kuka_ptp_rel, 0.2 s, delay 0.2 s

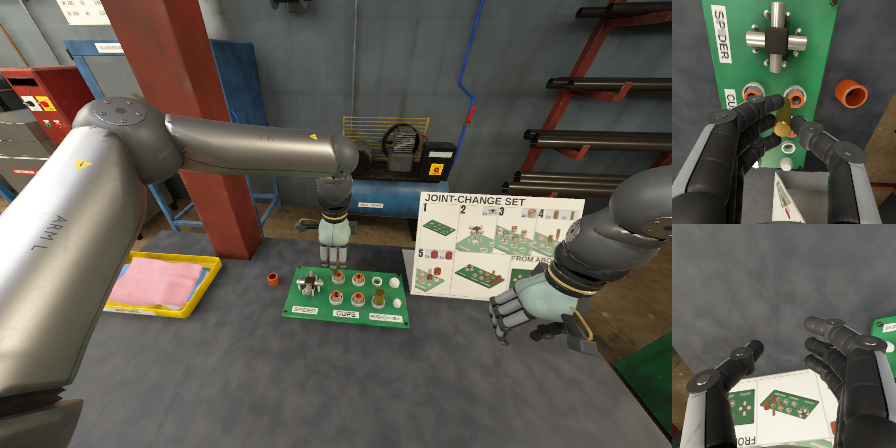R joints 142 63 -130 131 -82 21 69, 395 -326 131, 0 0 -100, 13 99 0, 42, tips 0 -30 145, 23 29 147, 0 29 146, -23 29 147. L joints 116 12 -115 86 -72 26 -18, 568 52 107, 0 0 -100, 100 -1 0, 14, tips 0 16 145, 23 -9 146, 0 -16 147, -23 -9 145. Torso joints 653. Base. Head 6 37. Camera 141 7 561, 79 8 -61, 10 -100 0

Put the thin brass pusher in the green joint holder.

R: PTP_REL {A1 -0.03, A2 -0.08, A3 0.03, A4 0.01, A5 0.04, A6 0.01, A7 0.09}
R: GRIP(42.6)
L: PTP_REL {A1 -0.83, A2 -4.74, A3 0.16, A4 -5.18, A5 -0.41, A6 1.39, A7 -0.12}
L: GRIP(0.1)
L: SET_ring({ring_x 0.0, ring_y -0.9, ring_z 1.0})
